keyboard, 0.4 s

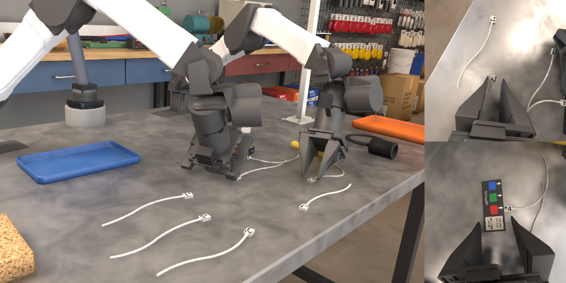R 53 273 782, 22 83 52, 92 1 -40, 62. L 207 273 709, -22 85 -48, -87 6 50, 28. Camera 288, 2 30 95, 100 -6 0

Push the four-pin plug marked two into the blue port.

R> d1 x13 L> a2 f1 w1 j1 x27
